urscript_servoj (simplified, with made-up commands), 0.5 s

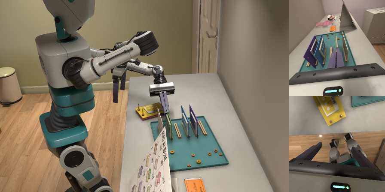R joints 117 26 -113 128 -69 62 -51, 277 -56 964, -12 9 -99, -61 -79 0, 128. L joints 64 -8 -79 46 -56 55 -80, 442 -270 913, -28 -85 -45, -95 32 0, 1. Torso joints 381. Base. Camera -197 -1456 1761, 35 80 -49, 90 -43 -6
right: servoj([2.0423, 0.4509, -1.9654, 2.2344, -1.2051, 1.0862, -0.8885])
right: rq_move(0)
left: servoj([1.1214, -0.1439, -1.3743, 0.8088, -0.9820, 0.9635, -1.3963])
left: rq_move(252)
set_torso([0.381])
set_base([0.000, 0.000, 0.0000])

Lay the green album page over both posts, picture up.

left: servoj([1.2232, -0.0939, -1.3665, 0.9474, -0.9842, 0.9602, -1.2377])
left: rq_move(254)
